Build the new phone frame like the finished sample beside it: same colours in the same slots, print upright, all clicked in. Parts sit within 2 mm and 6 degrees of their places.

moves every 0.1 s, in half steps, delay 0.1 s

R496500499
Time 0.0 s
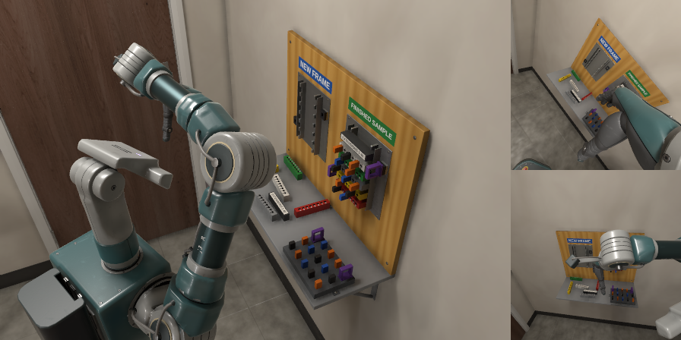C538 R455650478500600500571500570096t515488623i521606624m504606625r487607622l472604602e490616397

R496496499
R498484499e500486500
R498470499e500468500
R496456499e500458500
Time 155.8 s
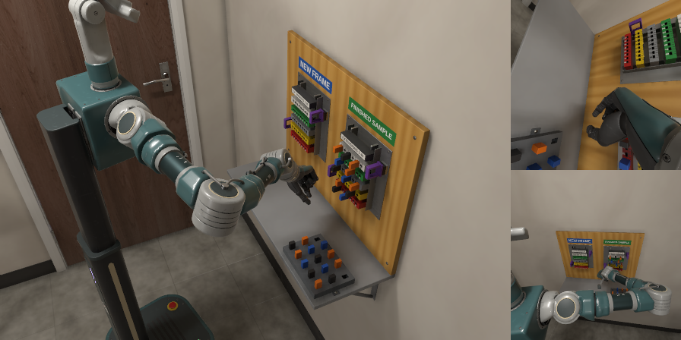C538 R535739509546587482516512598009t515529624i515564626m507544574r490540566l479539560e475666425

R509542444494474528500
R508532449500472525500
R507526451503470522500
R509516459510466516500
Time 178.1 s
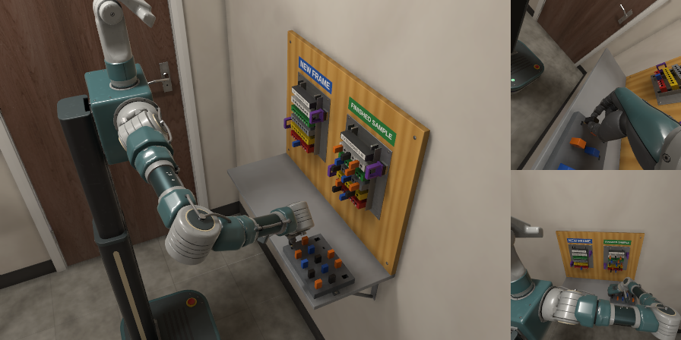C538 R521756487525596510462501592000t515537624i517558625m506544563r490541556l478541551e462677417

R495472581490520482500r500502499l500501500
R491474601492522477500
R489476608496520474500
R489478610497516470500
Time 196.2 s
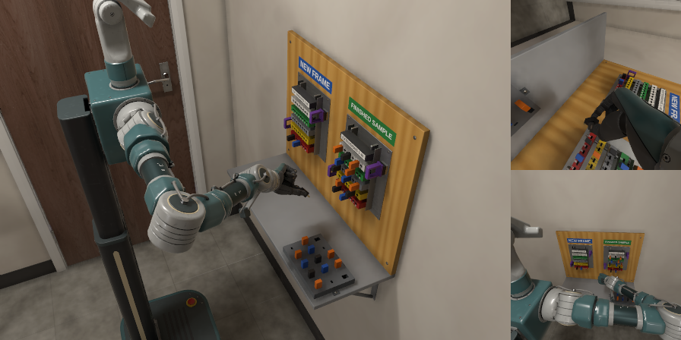C538 R528725506587549511476523594000t515537624i516557626m507545563r490543556l478542551e456664413

R480490564514486474500
R480492564516484472500
R481490566517482469500
R483492566520482471500
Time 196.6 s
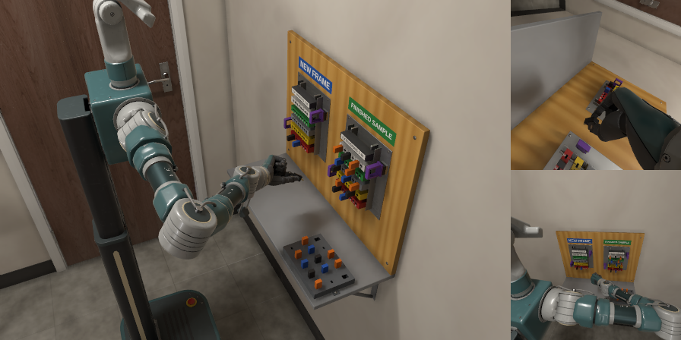C538 R523723522593526526468517593000t515537624i516557626m507545563r490543556l478542551e462675416

R486494563520482471500
R489494558520482471500
R490494554522484472500
R493496549523484474500
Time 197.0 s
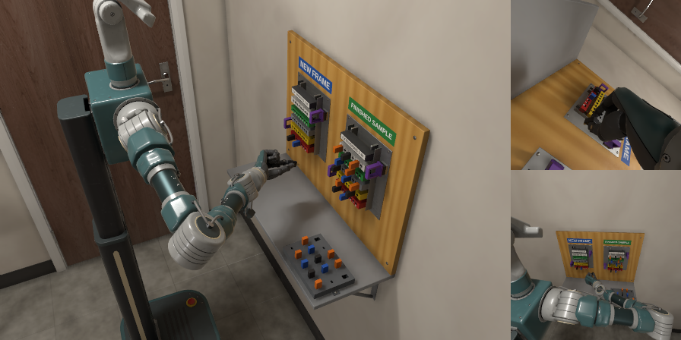C538 R521721533592505539461512591000t515537624i516557626m507545563r490543556l478542551e463686419

R495498547521484475500t504518493
R497498546521484475500
R499496549519484477500
R505496556513488487500
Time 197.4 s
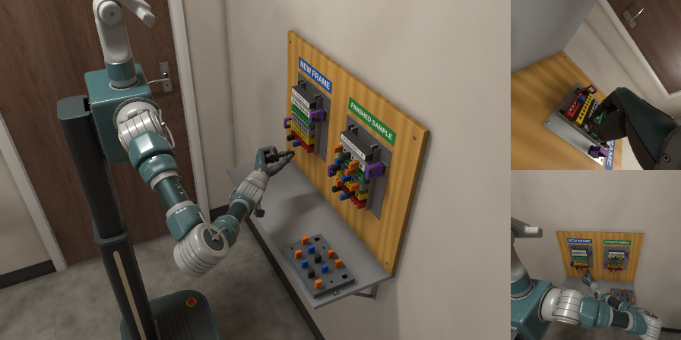C538 R521720543586482548453506588000t515537624i516557626m507545563r490543556l478542551e464699426

R512494561505496495500
R516494550
R516494531
R512496516
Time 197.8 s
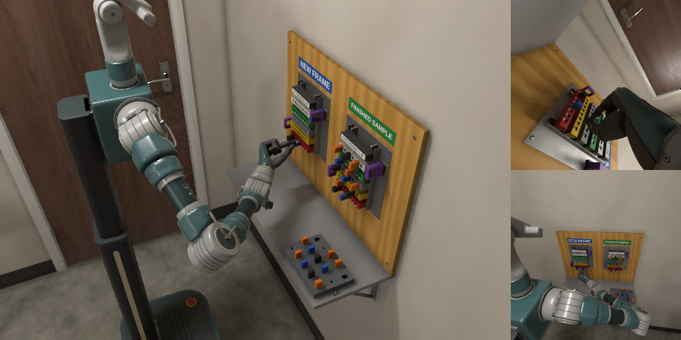C538 R524719555582474550449504586000t516537624i516557626m507545563r490543556l478542551e469708434

R506498509
hold
hold
hold
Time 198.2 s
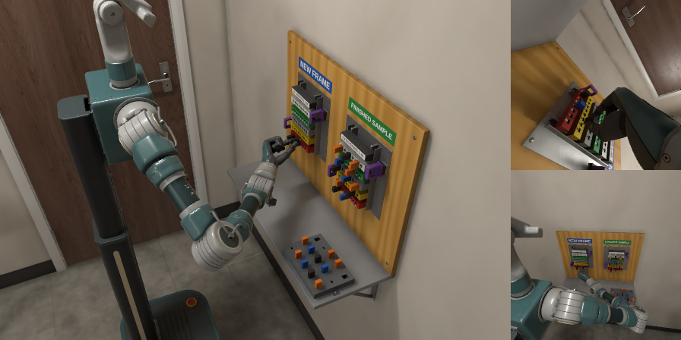C538 R526719557582474550449504586000t516537624i516557626m507545563r490543556l478542551e471709437

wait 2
R499498504503504497500
R502496508505508495500
R504498507503508497500
R503498505501506498500
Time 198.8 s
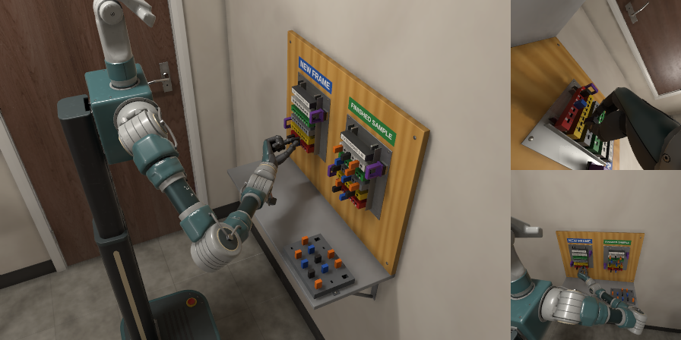C538 R527718557584471546452503588000t516537624i516557626m507545563r490543556l478542551e470712438

R503500505
R503500505
R505498505
R505498505
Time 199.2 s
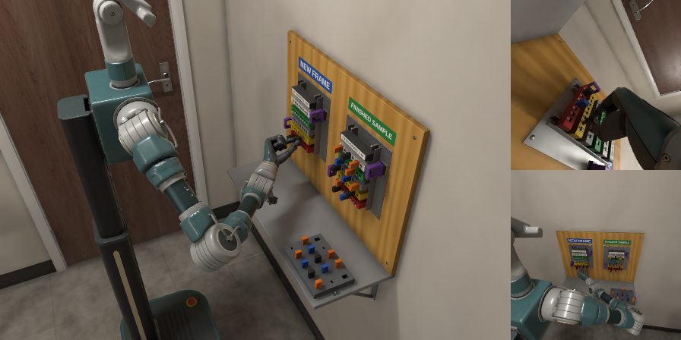C538 R528718558584470545454503589000t516537624i516557626m507545563r490543556l478542551e470713439

R503500503
hold
hold
hold
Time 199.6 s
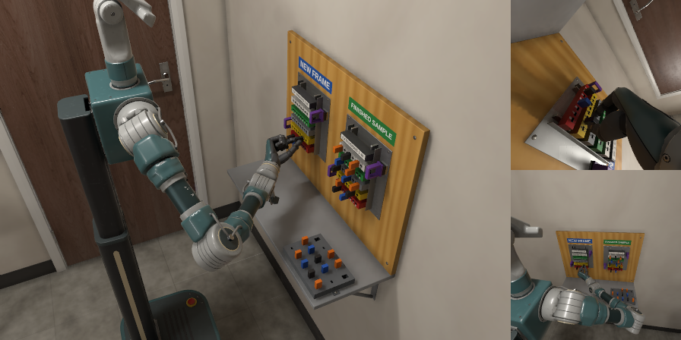C538 R529718558584471545454503589000t516537624i516557626m507545563r490543556l478542551e470713440

R501498504
R503498505
R508498506
R508498506
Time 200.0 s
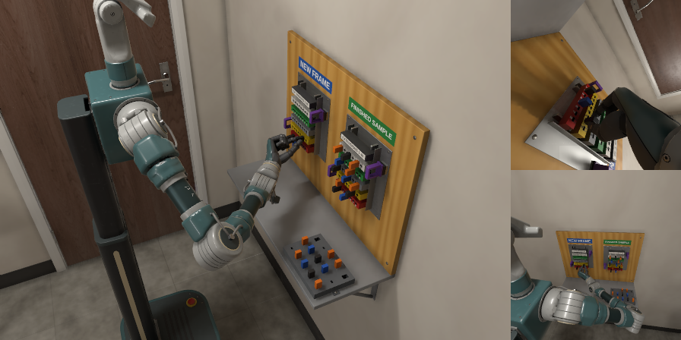C538 R530718559584471545454503589000t516536624i516557626m507545563r490543556l478542551e471713440

R510498508
R513498509
R512496507
R510496506
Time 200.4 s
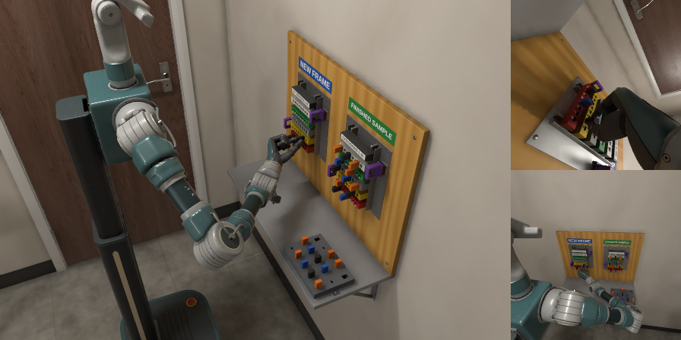C538 R531718559584471545453503588000t515536624i516556625m507545563r490543556l478542551e472713441

R503498505
R499498502
R496498499t503519494i503484494
R494500499
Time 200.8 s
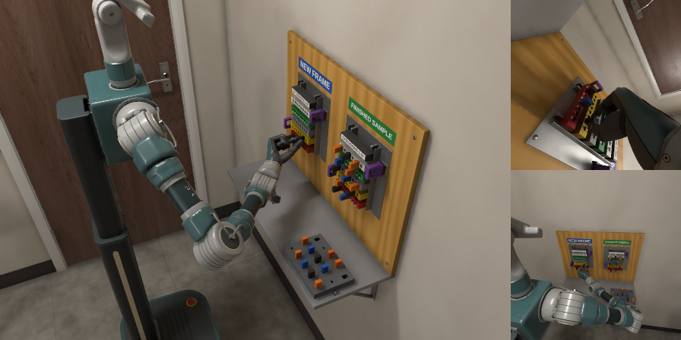C538 R530718559584471545454503589000t515536624i516556625m507545563r490543556l478542551e471713441

R494500499
hold
hold
Rt501514495i501487495
R497500503t500505499i500496499
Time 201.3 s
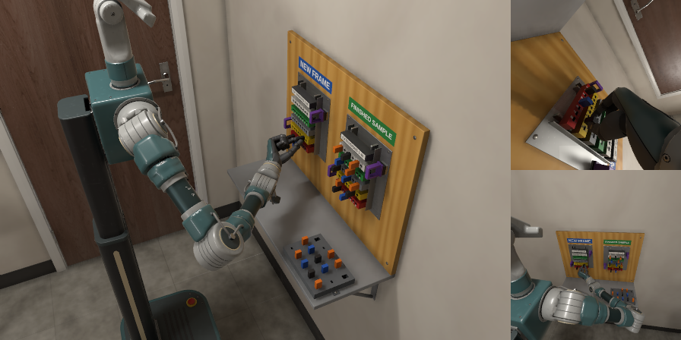C538 R530718559584470545454503589000t516537625i517557626m507545563r490543556l478542551e471713441

Rt500499500i500501500
R494498501
R483498498t501499500i501502500
R471500489t500499500i500503500
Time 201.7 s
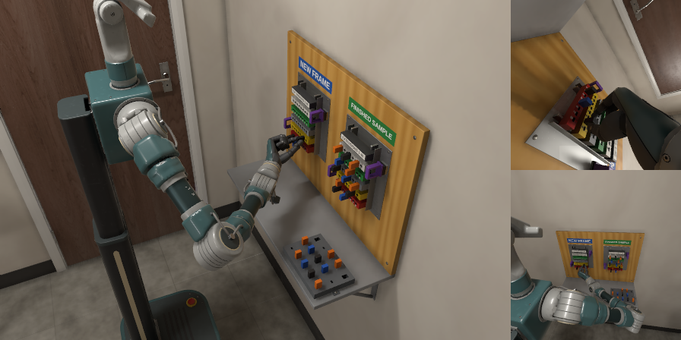C538 R530718559584471545454503589003t515534625i516558626m507545562r490543556l478542551e471713440

R460504470499504504500t500495499i499506500m500500502r500499501l500499501
R456508455496508509500t500495499m500497504r500499502
R464510443491514514500t500496499m500499504r500498506l501498505
R475510438487520522500t500499500m500499507r500499504l501499503e439486453
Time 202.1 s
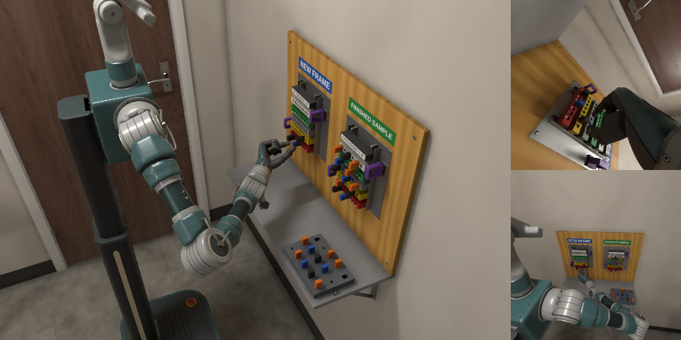C538 R522720551587476542457502590009t515530624i516564626m507544565r490542557l478541552e464712434

R483510436484520527500m500501505r500497504l501499506e457466451
R489510437482518527500m500500503r500498504
R497512435482518527500m499500502l500499504
R503514434480518529500m499500502l500500502
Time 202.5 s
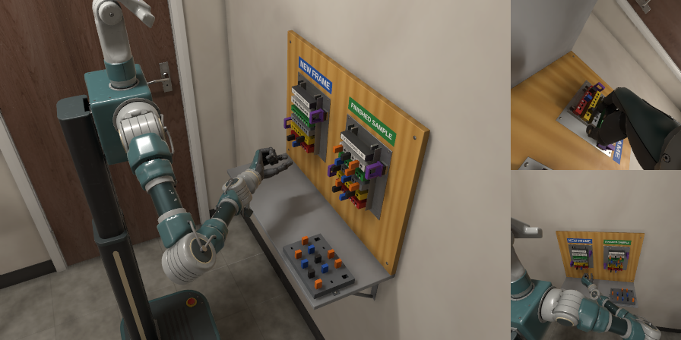C538 R520723537595497532469507595010t515529624i515565626m507544571r490539563l479539558e456705424

R505514433481516531500r500501501
R507514435481514531500m500500502r500501501
R510514438483510531500r500501501
R511516442483510533500m500500502r500501501
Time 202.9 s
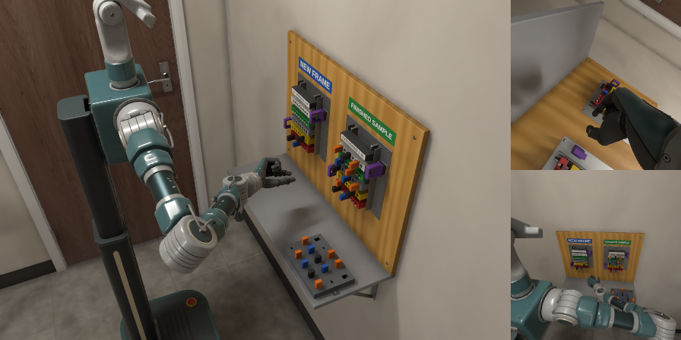C538 R521727522595522520477514596010t515529624i515565626m506544573r490540565l479539560e459684417

R512516448483508533500
R511516452483506533500
R513516458487504530500
R510516465490504527500
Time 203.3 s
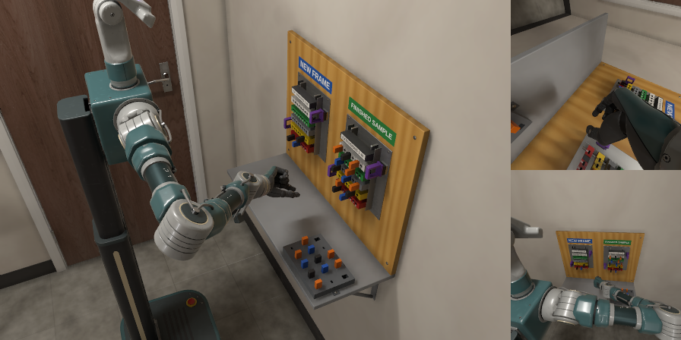C538 R524732510588546511477521595010t515529624i515565626m506544574r490540566l479539560e458671414

R509516469492502527500
R508514471492502527500
R508514473492502527500
R506518474492500529500
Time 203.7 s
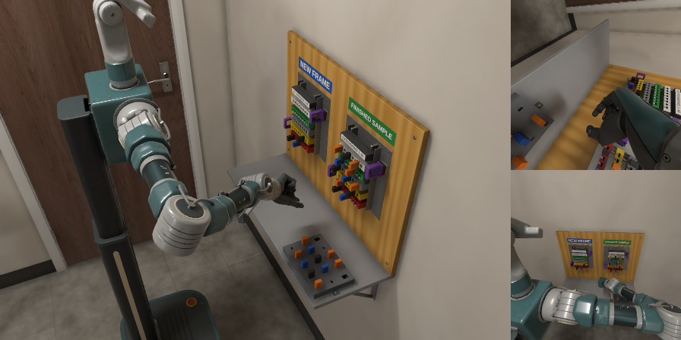C538 R526736503578562507475522594010t515529624i515565626m506544574r490541566l479539560e458667414

R508524473493498532500
R510528473496498536500
R509530475499498539500
R509530477499496539500
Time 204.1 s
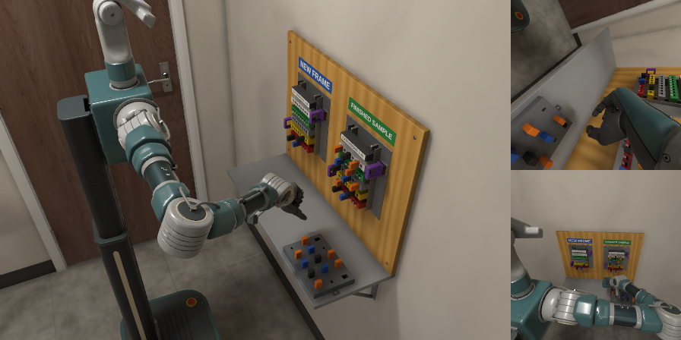C538 R528742496561579505469518593010t515529624i515565626m506544574r490541566l479539560e459669414

R509532479501496537500
R508532482504496536500
R507530486505498530500
R506524490504498524500
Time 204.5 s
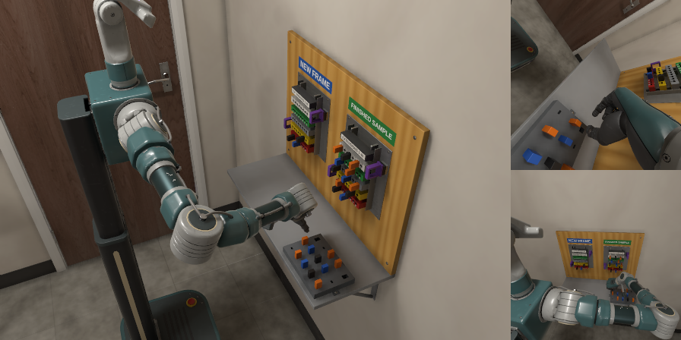C538 R530749492537593508462507592010t515529624i515565626m506544574r490541566l479539560e464678418

R502518493502498518500
R501512496503500512500
R500508498501500506500
R500504498501500504500
